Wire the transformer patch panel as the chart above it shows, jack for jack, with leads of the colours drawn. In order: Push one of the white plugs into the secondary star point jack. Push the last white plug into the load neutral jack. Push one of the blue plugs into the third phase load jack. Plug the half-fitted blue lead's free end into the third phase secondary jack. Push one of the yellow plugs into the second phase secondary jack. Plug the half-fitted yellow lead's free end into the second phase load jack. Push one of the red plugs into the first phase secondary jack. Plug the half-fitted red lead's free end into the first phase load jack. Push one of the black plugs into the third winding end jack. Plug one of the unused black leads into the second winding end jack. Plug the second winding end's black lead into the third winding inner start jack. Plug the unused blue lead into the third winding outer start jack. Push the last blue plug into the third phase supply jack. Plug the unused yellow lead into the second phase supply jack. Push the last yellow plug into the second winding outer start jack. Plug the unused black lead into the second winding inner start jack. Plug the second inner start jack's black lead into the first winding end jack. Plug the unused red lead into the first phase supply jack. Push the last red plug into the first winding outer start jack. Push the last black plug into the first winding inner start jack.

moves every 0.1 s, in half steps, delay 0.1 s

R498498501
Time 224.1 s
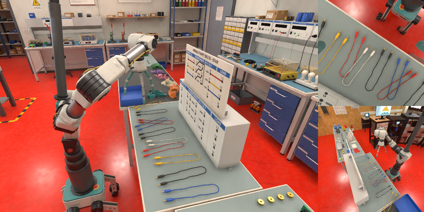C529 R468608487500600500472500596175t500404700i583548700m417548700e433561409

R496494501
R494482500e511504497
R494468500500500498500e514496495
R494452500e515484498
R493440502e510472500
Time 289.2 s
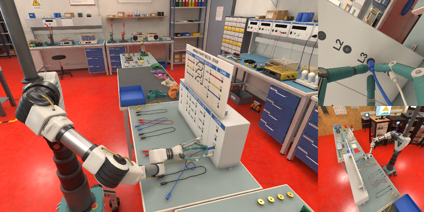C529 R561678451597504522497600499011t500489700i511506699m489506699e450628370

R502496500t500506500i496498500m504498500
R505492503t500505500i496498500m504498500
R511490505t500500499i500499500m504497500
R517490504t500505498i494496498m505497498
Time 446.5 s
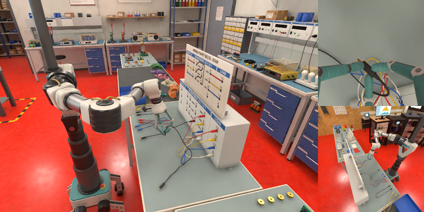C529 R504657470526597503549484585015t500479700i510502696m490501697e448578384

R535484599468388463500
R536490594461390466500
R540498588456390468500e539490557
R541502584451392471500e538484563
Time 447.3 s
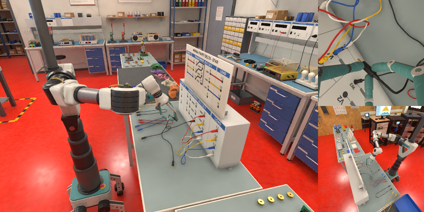C529 R519656500550586510435529570015t500479700i510502696m490501697e462574405

R561514577443404473500e528482579
R564510574447414474500e524480578
R563514563456428479500
R561514554463442483500
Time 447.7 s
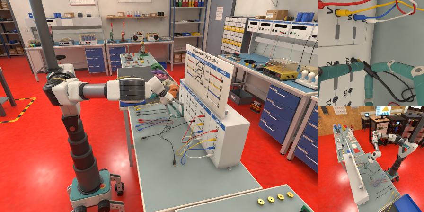C529 R530658513556582512418554516015t500479700i510502696m490501697e467570419

R559514544472458487500
R553512534480470489500
R548512524487480493500
R541508518493488494500
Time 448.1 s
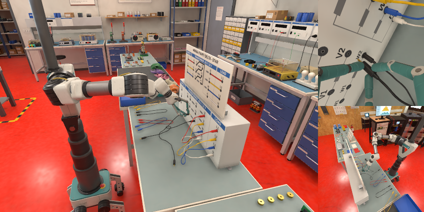C529 R540661520559580513421560487015t500479700i510502696m490501697e469569429

R528506511497494497500
hold
hold
hold
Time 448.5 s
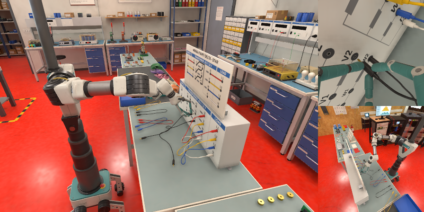C529 R545662522560579514423561483015t500479700i510502696m490501697e470571432

hold
R502496500500498502500
R506496501499494506500
R510494502
R509496504
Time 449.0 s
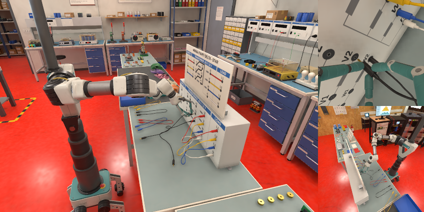C529 R546662521559580514422560482015t500479700i510502696m490501697e470570432

R509496504
R511496505
R513496505
R514496503
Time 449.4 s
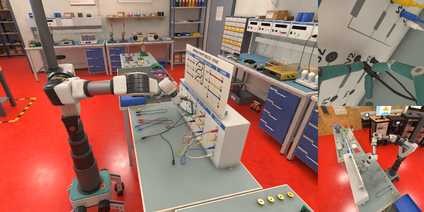C529 R547662522557581515422559480015t500479700i510502696m490501697e470570433

R516494504
R516494504
R513494505
R511496505498500500500
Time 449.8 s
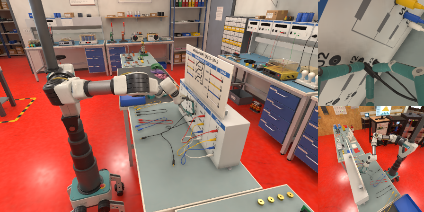C529 R549661522557581515421559480016t500480700i511504697m490504697e470570435

hold
hold
R502496500
hold
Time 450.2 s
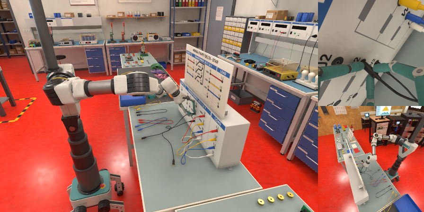C529 R550661523557581514421558480016t500480700i511505697m490504697e470570436

R500498500502500490500i504504503m496504503
R498502500507500473500t500508497i495499499m506498499
R494506499512502453500t500519493i481490492m519490492
R490510500515502440500t500526490i468482484m532482484
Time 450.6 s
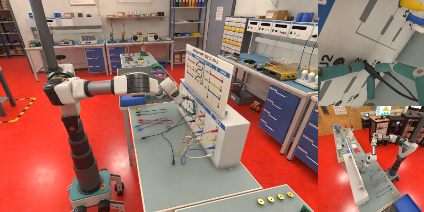C529 R551661523560578515424562480017t500482699i512507698m488506699e470571434

R486508499517502432500t500516494i472485487m529485486
R481512501518500428500t500485507i506507504m495507503e493626471
R474514498518502426500t500481508i507509504m494509503e486638480
R466520496520502427500i508511504m493511503e483636496
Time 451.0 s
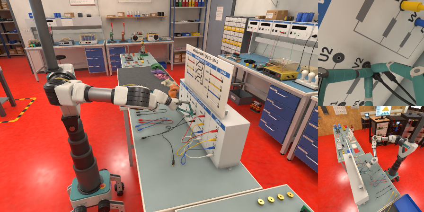C529 R551661522583552519450585487003t500496695i509501697m490501697e470586429

R460522496519500433500t500498501m495507502e480626505
R461516499515500440500t500503499i500499500m499500500e477614511
R467512500512500453500i498497499m502497499e477592509
Rt500502499e484558506
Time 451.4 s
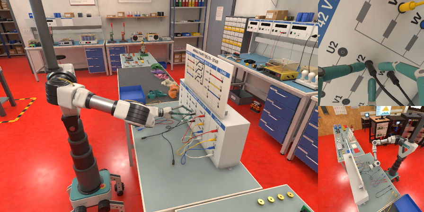C529 R547662522596516522485599496026t500482700i516511701m483511700e467606429

hold
hold
hold
hold
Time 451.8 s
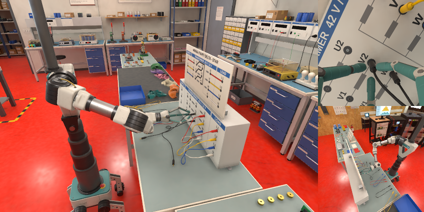C529 R545662522598504522496600499021t500484699i515509700m485509699e466614430

R496500501t500502500i497498500m502499500
R496502499t500504500i495497500m504497500
R496504499t500504500i495497500
R498502500t500504500i495497500m504498500
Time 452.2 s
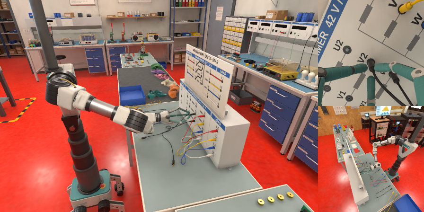C529 R545663522598504522497600499013t500487699i511506700m488507699e465614430

R501496502t500504500i495497500m504498500
R505492503t500504500i495497499m504498500
R511490505t500504500i495497499m504498500
R517492504t500501500i499500500m499500500
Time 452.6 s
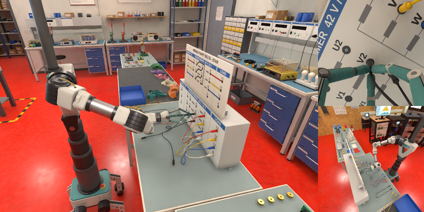C529 R545663522598504522497600499004t500492699i506504700m492505700e465614430

R522494503t500504499i494496498m506496498
R524494504t500508497i488493495m512493495
R526494502t500507497i490494496m511494496
R530494503
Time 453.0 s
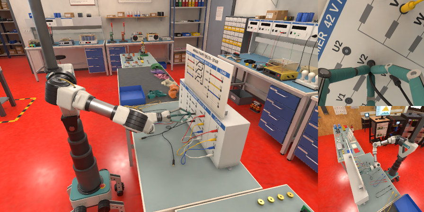C529 R547663522597504522496600499003t500493699i505503699m491505700e466614430

R530494503
hold
R524494504
hold
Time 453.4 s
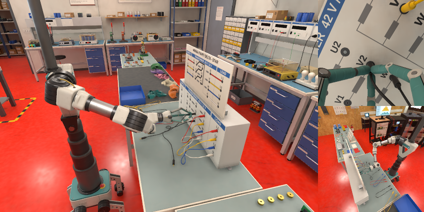C529 R548663522597504522496600499003t500493698i506503698m492505699e466614430

hold
R510492502t500503499i495497499m505497499
R500490500t500501500i500500501m500500501
R486490497t500499500i501500500m499500500
R473488493500500500500t500498500i501500500m499500500
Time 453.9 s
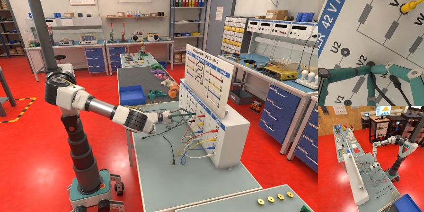C529 R548663522597504522496600499004t500493698i506503699m492506699e466614430

R453482490499500504500t500497500i502500499m498500499e500486475
R437476486498500510500t500497500i502501499m498500499
R424460483498500518500t500491501i509506501m493504500
R419448478499504531500t500488501i511507501m491505501
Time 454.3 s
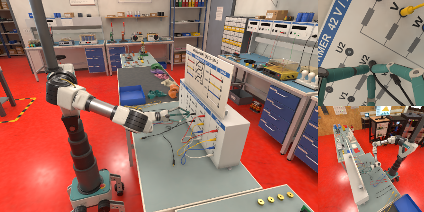C529 R543661520597506522494600499009t500490698i508504698m489507699e466612427

R416438467512514552500i509506501
R415444454525528574500t500495500e493444436
R421454443538544588500e494448449
R429470439541560591500i501501500m499500500e499456471
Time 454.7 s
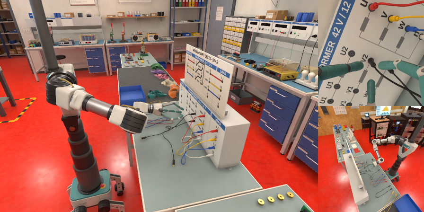C529 R530654515594530517469595505032t500477699i519511699m481512700e465605417

R437486437540576588500e505470497
R448496436535588583500e509478513
R459504432527598575500e512486528
R471512427518604566500e515466531
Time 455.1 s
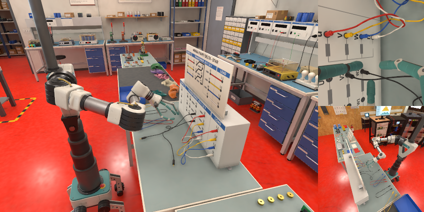C529 R519653503571570497438565544034t500477699i520512699m480512700e465599415

R485524420509612556500e521428540
R499532413499614547500e522398545
R513536408489612536500e518400550
R523538409483604527500e514422553
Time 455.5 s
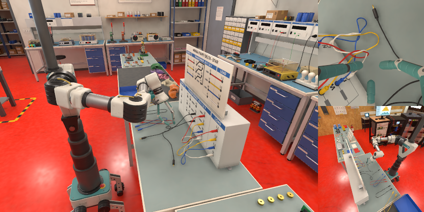C529 R513658488533589470459542581034t500477699i520512699m480512700e468590421

R528536420482586516500e510458550
R527532435483566510500e511490548
R518520459488540505500e505506528
hold
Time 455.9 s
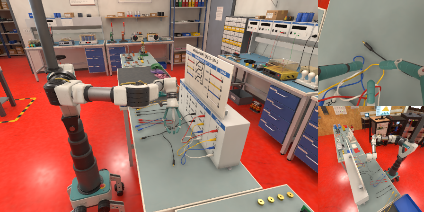C529 R516665473501588453499547588034t500477699i520512699m480512700e470580429

hold
hold
hold
R497518487494500499500t500502500i498498500m503499500
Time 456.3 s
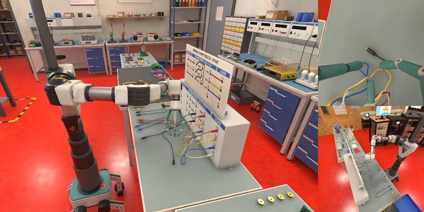C529 R517666470496587451506550587034t500477699i520512699m480512700e471581431

R495540470492500500500t500505499i494496498m507496498
R493566455487502501500t500517495i479488492m522487492
R493578447485502500500t500503499i496498499m504497499
R493582445485502500500t500495502i507504503m492504503
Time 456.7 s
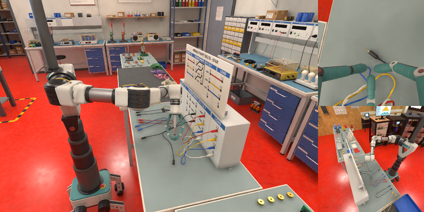C529 R516673465496584446506554584004t500489696i507504695m495503695e471584430

R493582447485500500500t500491503m488507504
R494578449488500499500e498540501
R495572455490500500500
R494566466
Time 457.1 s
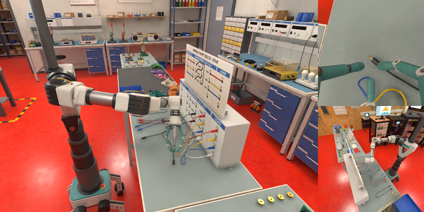C529 R516686456495580440507560580027t500480699i517510699m483510699e470592430

R496558476
R496550484
R496540491
R497532495
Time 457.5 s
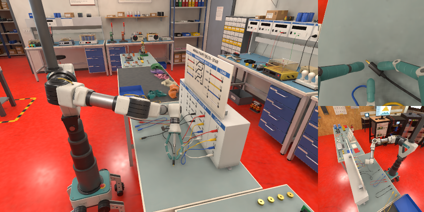C529 R515696451495579439507562578028t500480699i517510699m483510699e470597430

R497524497
R498516500
hold
hold
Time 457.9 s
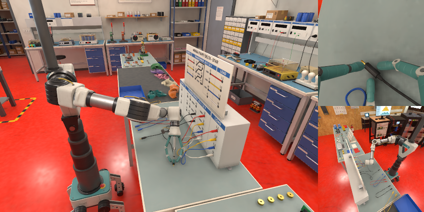C529 R515700451495579439507562578027t500480699i518509699m483509699e469600431

Ri500502501m499502501
Ri500503501m499503501
Ri500504501
Ri474487489m526487489
hold
Ri480490491
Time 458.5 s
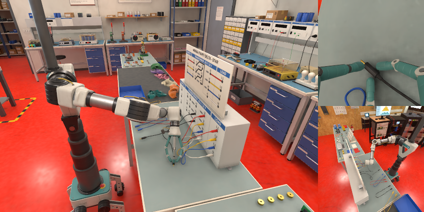C529 R515701451495579439507562579018t500480699i511506697m489506697e469600431

Ri482499494m517499494
Ri483500495m517501495
hold
R498496501i483499494
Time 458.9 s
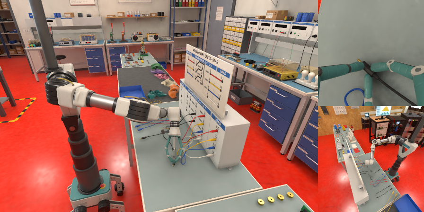C529 R515701451495579439507562578015t500479699i510501696m490500696e469600431

Ri482498493
hold
hold
R493476504502498500500
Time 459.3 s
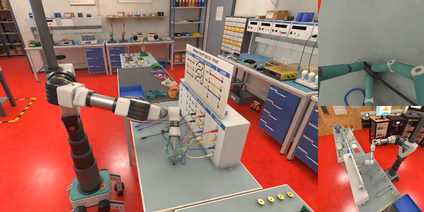C529 R515701451495579439507562578015t500479699i510501696m490501696e469600431

R485456511503492503500
R470436521506482508500e500456469
R452428533511470513500
R435422546515456516500
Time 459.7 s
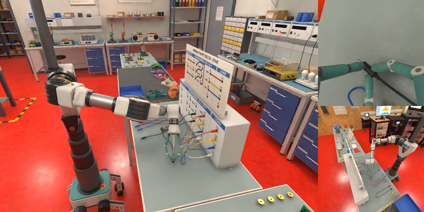C529 R514696452496580440503560580015t500479699i510501696m490501696e469597428

R418424558518442519500
R403426568519430521500
R392430578519420523500
R389434590517412521500e492460473
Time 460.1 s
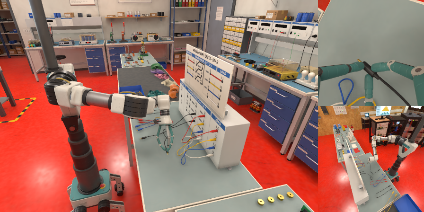C529 R503684461505585448473551581015t500479699i510501696m490501696e468588419

R392438601516404516500e497460489
R411444618516398512500
R438450633513396505500
R477462643511404497500
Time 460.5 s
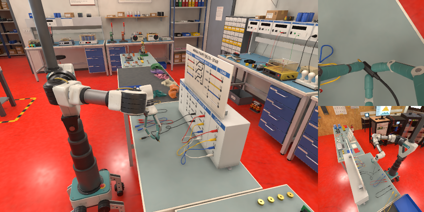C529 R487675478521591464430540559015t500479699i510501696m490501696e467581417

R513474647511414490500
R545486641510430486500e514498559
R568496630508442484500e512502559
R582502619508454484500e510506552
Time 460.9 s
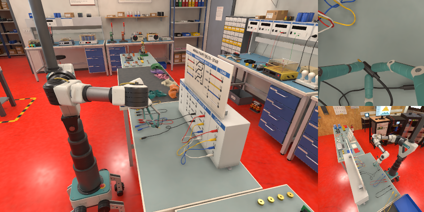C529 R488670502537591484411540520015t500479699i510501696m490501696e470580427

R588504609509460482500e508512551
R588508600507466481500
R588510592506470483500
R588512586506474483500
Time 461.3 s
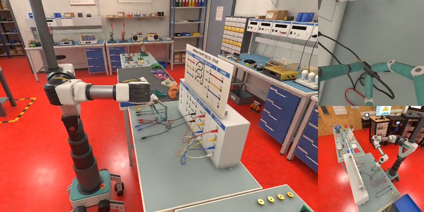C529 R503670522548588498412548500015t500479699i510501696m490501696e471581436

R585510579506478485500
R581512572504480484500
R577512564503482486500
R575512556503486488500
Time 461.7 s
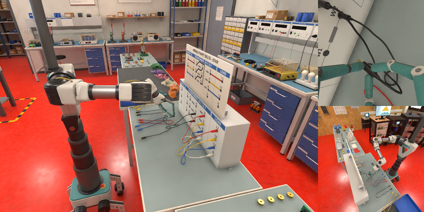C529 R517672536555584507417555490015t500479699i510501696m490501696e472584444

R570512548502488490500
R564512541502490492500
R558512533e498514533
R551512525501496496500e497510528
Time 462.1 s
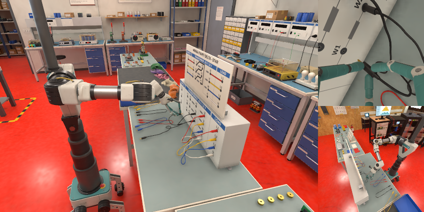C529 R530675545558580512421559484015t500479699i510501696m490502696e472587451

R545510519501498496500
R530506512
hold
hold
